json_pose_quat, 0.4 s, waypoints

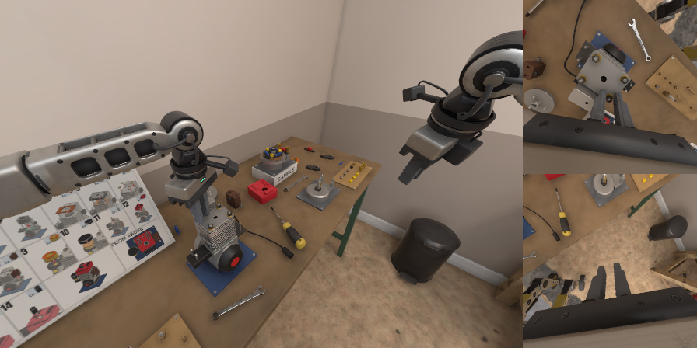R 409 -362 317, 28 -11 -95, 32 -93 20, 15. L 486 73 199, -1 -1 -100, -89 45 0, 15. Base. Camera 128 -14 540, 82 -13 -55, -16 -99 0
{"right": {"position": [0.409, -0.362, 0.317], "rotation": [0.079, 0.973, 0.174, 0.130], "gripper": 0.015}, "left": {"position": [0.486, 0.073, 0.199], "rotation": [0.005, 0.524, -0.852, 0.002], "gripper": 0.015}, "base": [0.000, 0.000, 0.000]}

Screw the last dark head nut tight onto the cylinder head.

{"right": {"position": [0.410, -0.362, 0.317], "rotation": [0.077, 0.974, 0.173, 0.127]}, "left": {"position": [0.485, 0.075, 0.199], "rotation": [0.005, 0.399, -0.917, 0.000], "gripper": 0.000}, "base": [0.000, 0.000, -0.001]}
